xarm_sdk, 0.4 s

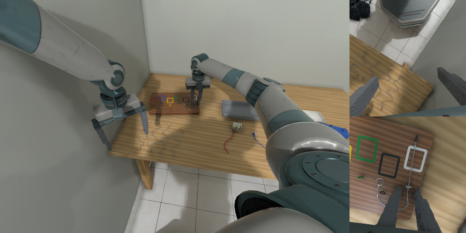R 682 -533 33, 0 0 -100, -43 -90 0, 28. L 515 -85 181, 0 0 -100, 0 100 0, 128. Camera 126 -46 640, 61 -37 -70, -52 -85 0
right.set_servo_cartesian([682.3, -532.5, 32.7, -180.0, 0.2, -25.5])
right.set_gripper_position(184)
left.set_servo_cartesian([515.4, -85.2, 181.1, 179.9, -0.1, -180.0])
left.set_gripper_position(850)

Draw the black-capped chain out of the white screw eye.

right.set_servo_cartesian([682.9, -532.0, 30.8, -180.0, 0.2, -25.2])
left.set_servo_cartesian([515.5, -85.1, 181.1, 179.9, 0.0, -180.0])
